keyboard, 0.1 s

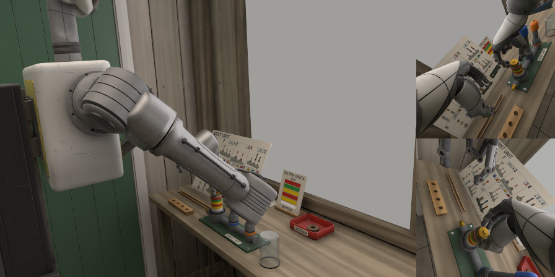R -3 458 1196, 2 100 -1, 36 1 93, 32, tips 15 26 133, 25 75 135, 7 74 135, -11 46 60. L -99 403 1312, 5 100 0, -100 5 -4, 59, tips 12 -13 134, 26 -88 135, 7 -88 136, -11 -44 71. Base. Camera 585, -1 21 98, 100 7 0

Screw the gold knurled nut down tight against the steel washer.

R> q12 ring 0 -1 3
